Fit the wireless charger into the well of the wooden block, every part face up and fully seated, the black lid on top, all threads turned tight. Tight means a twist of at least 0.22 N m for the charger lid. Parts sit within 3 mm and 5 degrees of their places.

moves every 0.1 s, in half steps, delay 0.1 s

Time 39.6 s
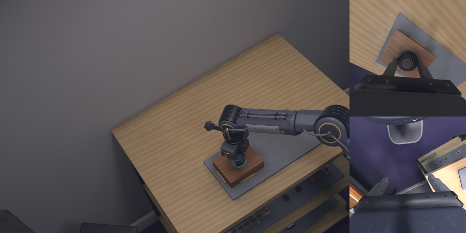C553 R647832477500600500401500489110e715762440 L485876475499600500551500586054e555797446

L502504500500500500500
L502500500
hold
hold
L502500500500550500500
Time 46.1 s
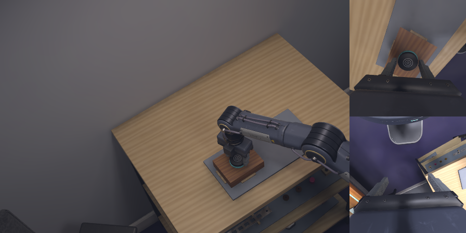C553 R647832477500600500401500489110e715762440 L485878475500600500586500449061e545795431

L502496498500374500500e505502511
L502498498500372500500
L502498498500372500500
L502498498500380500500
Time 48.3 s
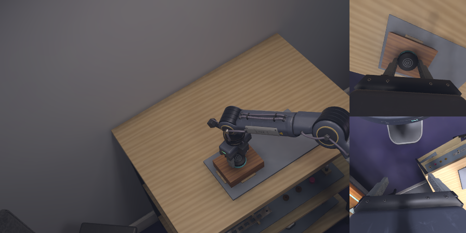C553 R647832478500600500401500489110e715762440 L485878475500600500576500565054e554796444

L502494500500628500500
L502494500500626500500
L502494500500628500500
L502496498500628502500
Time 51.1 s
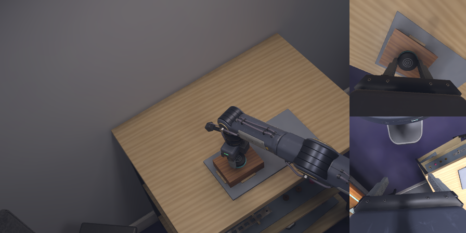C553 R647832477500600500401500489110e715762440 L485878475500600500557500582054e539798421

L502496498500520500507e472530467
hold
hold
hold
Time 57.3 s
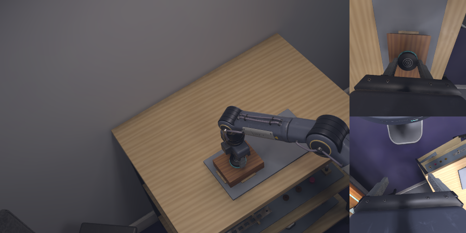C553 R647832477500600500401500489110e715762440 L485878475500600500536500407054e549795436

L504498498500626500500
L504498498500626500500
L504498498500624500500
L504498498500626500500
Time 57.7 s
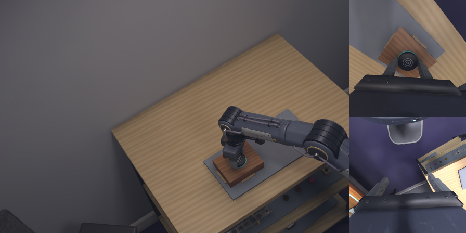C553 R647832478500600500401500489110e715762440 L485878475499600500450500413054e547794433

L504498498498630500500
L504498498498626500500
L504498498498628500500
L502498498500628500500
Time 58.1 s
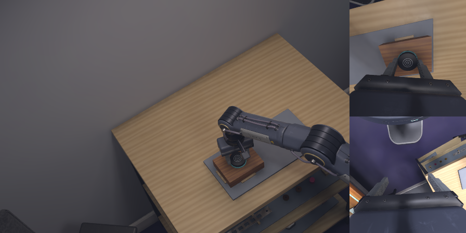C553 R647832478500600500401500489110e715762440 L485878475500600500401500485054e545795429

L502498498500626500500
L502498498500626500500
L502498498500628500500
L502498498500626500500
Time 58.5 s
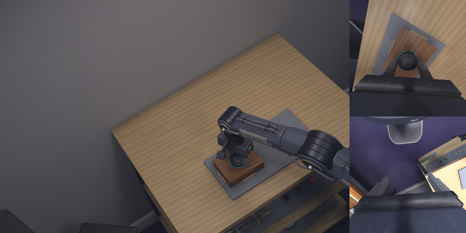C553 R647832477500600500401500489110e715762440 L485878475500600500427500569054e542796426

L502498498500626500500
L502498498500626500500
L502498498500628500500
L502498498500620500500
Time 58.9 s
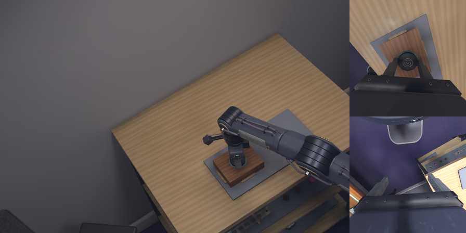C553 R647832477500600500401500489110e715762440 L485878475500600500508500600054e540797423

L502498498500586500500
L502498498500552500500
L504498500500534500500e486514485
L504498500500528500510e472530467
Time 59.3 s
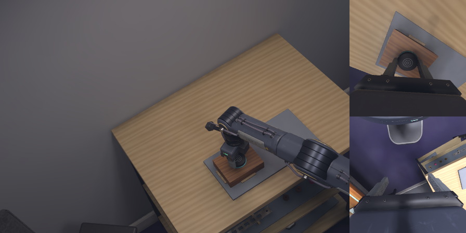C553 R647832477500600500401500489110e715762440 L485878475500600500559500581054e539798421

L502498498500520500507e472532467
hold
hold
hold
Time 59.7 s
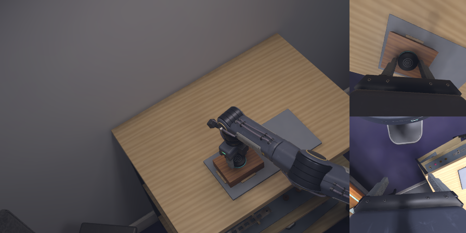C553 R647832477500600500401500489110e715762440 L485878475500600500568500573061e534802416

hold
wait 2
L502496500500450502500
L502496500500400502500
L504496500500376500500
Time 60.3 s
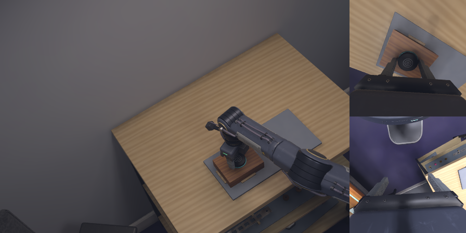C553 R647832477500600500401500489110e715762440 L485878475500600500550500586061e535802417

L504498498500372500500
L502498498500372500500
L502498498500374500500
L502496498500374500500
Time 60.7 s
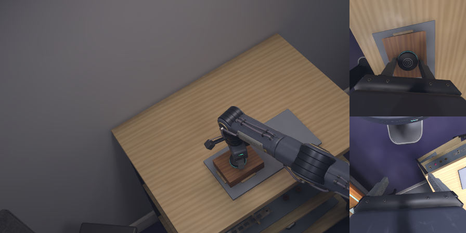C553 R647832478500600500401500489110e715762440 L485878475500600500464500593061e537800419

L502496498500374502500e507494507
L502498498500374502500
L502498500502372500500
L502498500502374500500
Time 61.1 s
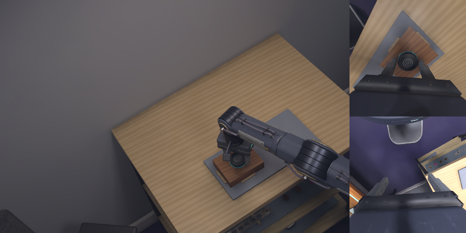C553 R647832477500600500401500489110e715762440 L485878475500600500405500530061e538798421

L502496498500372500500
L504498498500374500500
L502498498500372500500
L502498498500372500500
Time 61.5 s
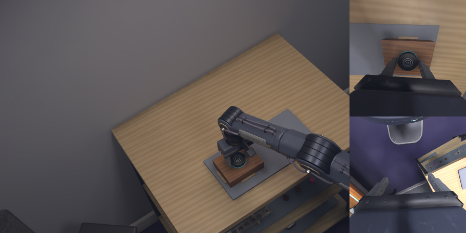C553 R647832478500600500401500489110e715762440 L485878475500600500417500444061e541796424

L502496500500372500500
L504498498500372500500
L504498498502372500500
L502498498502374500500
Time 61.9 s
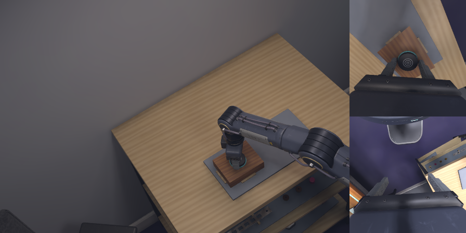C553 R647832478500600500401500489110e715762440 L485878475500600500492500400061e543795428

L502496498500372500500e507500511
L502498500500374500500
L502498498500372500500
L502498498500374500500
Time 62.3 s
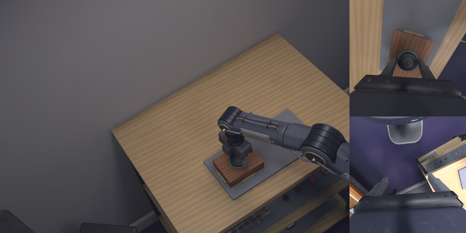C553 R647832477500600500401500489110e715762440 L485878475500600500573500432061e545795430

L504496498500374500500
L504498500500374500500
L502498500500376500500
L502498498500374502500
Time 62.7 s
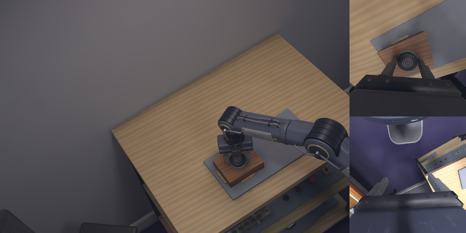C553 R647832477500600500401500489110e715762440 L485878475500600500599500515061e547795434

L502496498500380502500
L502496498500408500500
L502498498500440500500e513508525
L504500498500462500481e528516549
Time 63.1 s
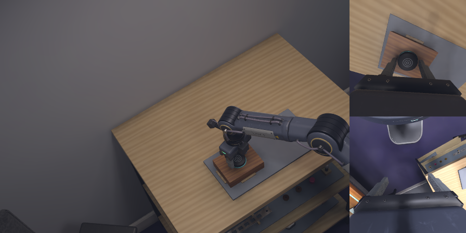C553 R647832477500600500401500489110e715762440 L485878475500600500564500577061e550795437

L504498500500474500500e530520551
hold
hold
hold
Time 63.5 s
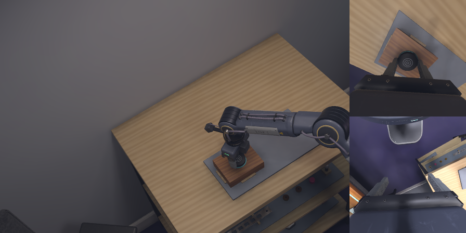C553 R647832478500600500401500489110e715762440 L485878475500600500551500586053e554797445

hold
L502496498500550502500
L502496498500600502500
L502498498500624500500
L502498498500624500500
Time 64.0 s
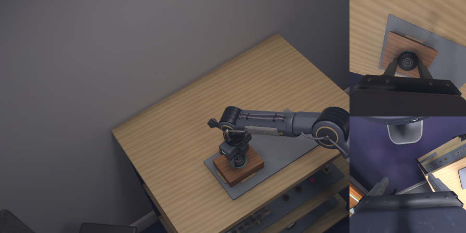C553 R647832478500600500401500489110e715762440 L485878475500600500577500564053e554797444

L502496500500626500500
L502496500500628500500
L502496500500628500500
L502496500500626500500
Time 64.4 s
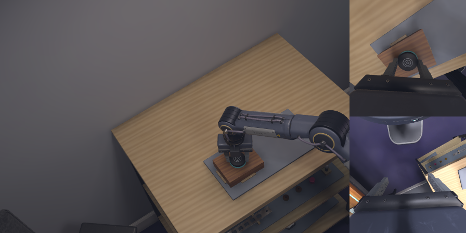C553 R647832477500600500401500489110e715762440 L485878475500600500598500481053e551796440

L504496500500626500500
L504498498500626500500
L504498498500628500500
L504496498500626500500
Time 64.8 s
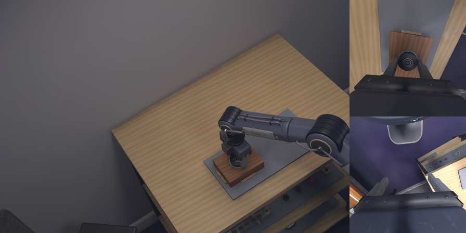C553 R647832478500600500401500489110e715762440 L485879475500600500546500411053e549795436

L504496498500628500500
L504498498500628500500
L504498498500628500500
L504498498500628500500
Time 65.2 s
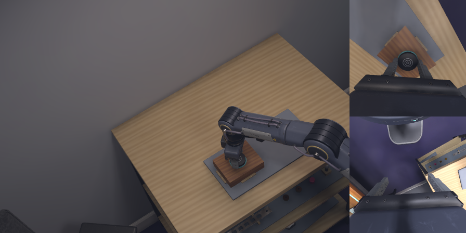C553 R647832478500600500401500489110e715762440 L485879475499600500460500408053e547794433

L504496498498628500500
L504496498498628500500
L502498498498628500500
L502498498500628500500
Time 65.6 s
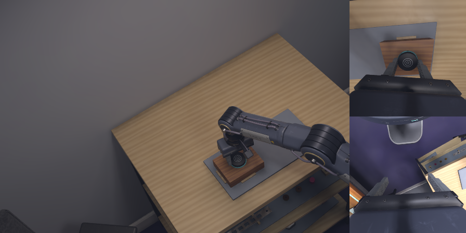C553 R647832477500600500401500489110e715762440 L485879475500600500403500474053e545795429

L502498498500628500500
L502498498500626500500
L502498498500628500500
L502498498500624500500
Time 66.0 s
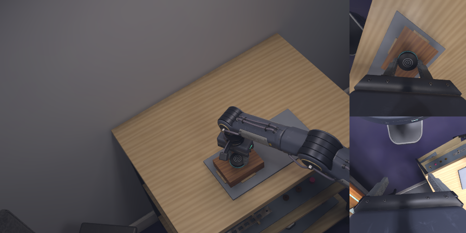C553 R647832477500600500401500489110e715762440 L485879475500600500420500560053e542796426

L502498498500626500500
L502496498500628500500
L502498498500628500500
L502498498500622502500
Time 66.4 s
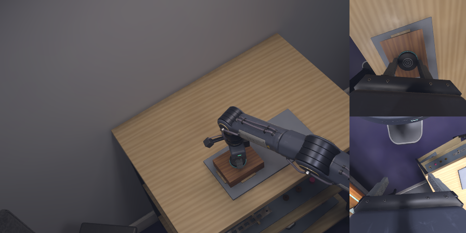C553 R647832477500600500401500489110e715762440 L485879475500600500496500600053e540797423

L502498498500588502500
L502498498500558500500
L504498500500540500500e486514483
L504498500500536500500e470532467
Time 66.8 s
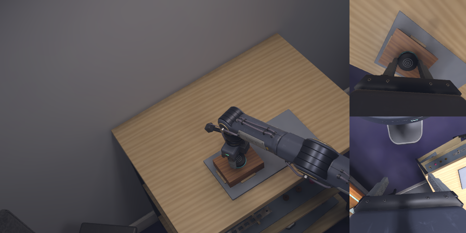C553 R647832478500600500401500489110e715762440 L485879475500600500554500584054e539798421

L502498498500526500500e472532469
hold
hold
hold
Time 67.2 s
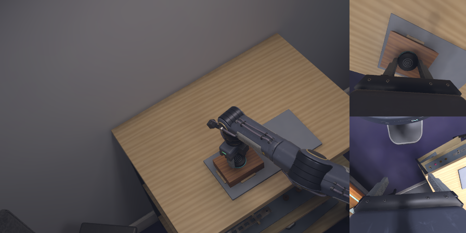C553 R647832477500600500401500489110e715762440 L485879475500600500566501575054e535802416

hold
hold
hold
L504496500502504500512
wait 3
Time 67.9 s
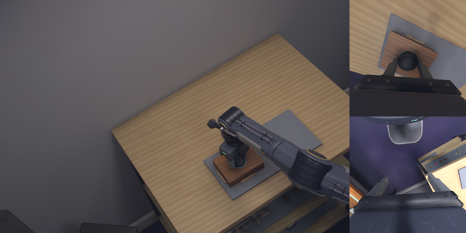C553 R647832477500600500401500489110e715762440 L485879475500600500567500574060e535802416

L502498498
hold
L502496498500500500524
L502492498
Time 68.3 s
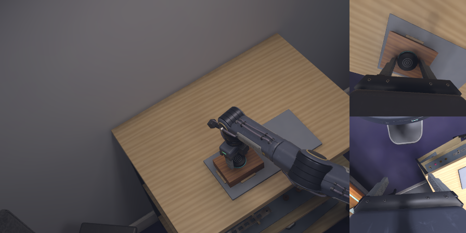C553 R647832477500600500401500489110e715762440 L485879475500600500568500574072e535802416

L502480498
L502462498
L509440495e507480489
L526420483e513460472
